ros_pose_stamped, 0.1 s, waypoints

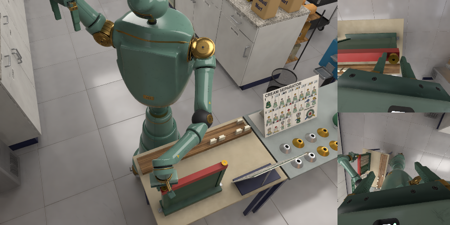R 284 -221 860, 15 -1 -99, -42 -91 -5, 110. L 564 215 301, 0 1 -100, 42 -91 0, 38. Base. Camera 944 350 1364, -58 -17 -79, -28 96 0
right_pose: {position: {x: 0.2840, y: -0.2209, z: 0.8600}, orientation: {x: -0.973, y: 0.217, z: -0.073, w: 0.012}}
right_gripper: {position: 0.1100}
left_pose: {position: {x: 0.5638, y: 0.2147, z: 0.3006}, orientation: {x: -0.977, y: -0.214, z: -0.002, w: 0.003}}
left_gripper: {position: 0.0378}
base: {forward: 0.0000, left: 0.0000, turn_left: 0.000}

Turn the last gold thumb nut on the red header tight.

right_pose: {position: {x: 0.2842, y: -0.2210, z: 0.8595}, orientation: {x: -0.973, y: 0.220, z: -0.069, w: 0.011}}
left_pose: {position: {x: 0.5639, y: 0.2146, z: 0.3000}, orientation: {x: -0.853, y: -0.522, z: -0.005, w: 0.002}}
